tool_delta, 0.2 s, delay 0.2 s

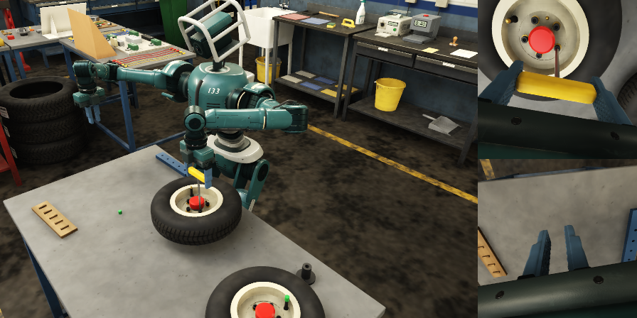R -577 679 1394, 0 100 -1, 65 0 76, 20. L -122 688 996, 1 100 0, 69 0 -72, 84. Base. Camera 922, 0 53 85, 100 -1 0

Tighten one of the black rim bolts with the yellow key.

R500500500 L500500500501500391491 B500500500
